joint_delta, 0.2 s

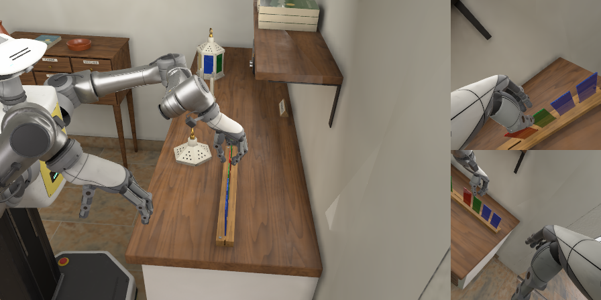R joints 10 102 36 113 -79 94 -148, 405 -392 1178, 0 0 -100, 100 0 0, 104, tips 9 -10 133, 25 112 135, 7 113 135, -11 113 131. L joints 94 34 -67 104 64 -91 82, 656 -57 1059, -1 1 -100, -99 11 1, 16, tips 16 -35 135, 26 -67 135, 7 -67 135, -11 -43 71. Torso joints 617. Base. Camera 583 -923 1703, 6 82 -58, 100 -4 4

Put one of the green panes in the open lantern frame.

R500500500500500500501500 L487495492503481509508500t500500500i500501500m500500500r500500499 B500500500
